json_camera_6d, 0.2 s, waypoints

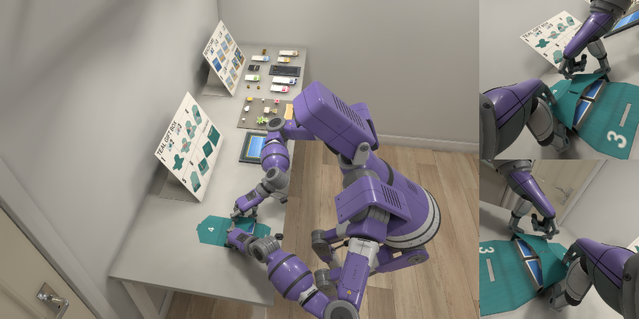R 11 240 1380, -22 77 60, -89 10 -45, 28, tips 16 17 106, 16 76 107, 6 43 74, -10 40 66. L -7 321 1299, -14 57 81, 71 63 -32, 27, tips 16 -18 107, 16 -76 108, 7 -43 75, -10 -40 66. Base. Camera 1163, -4 -71 -71
{"right": {"position": [0.011, 0.240, 1.380], "rotation": [0.403, 0.634, -0.660, -0.888, 0.096, -0.450], "gripper": 0.028, "thumb": [0.016, 0.017, 0.106], "index": [0.016, 0.076, 0.107], "middle": [0.006, 0.043, 0.074], "ring": [-0.010, 0.040, 0.066]}, "left": {"position": [-0.007, 0.321, 1.299], "rotation": [0.687, -0.535, 0.492, 0.713, 0.625, -0.317], "gripper": 0.027, "thumb": [0.016, -0.018, 0.107], "index": [0.016, -0.076, 0.108], "middle": [0.007, -0.043, 0.075], "ring": [-0.010, -0.040, 0.066]}, "base": [0.000, 0.000, 0.000]}

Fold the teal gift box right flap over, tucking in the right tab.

{"right": {"position": [0.013, 0.243, 1.377], "rotation": [0.403, 0.635, -0.659, -0.877, 0.063, -0.476], "gripper": 0.027, "thumb": [0.016, 0.017, 0.106], "index": [0.016, 0.076, 0.107], "middle": [0.006, 0.043, 0.074], "ring": [-0.010, 0.040, 0.067]}, "left": {"position": [-0.009, 0.321, 1.299], "rotation": [0.704, -0.524, 0.479, 0.690, 0.665, -0.286], "gripper": 0.027, "thumb": [0.016, -0.017, 0.107], "index": [0.016, -0.076, 0.107], "middle": [0.007, -0.043, 0.075], "ring": [-0.010, -0.040, 0.066]}, "base": [0.000, 0.000, 0.000]}
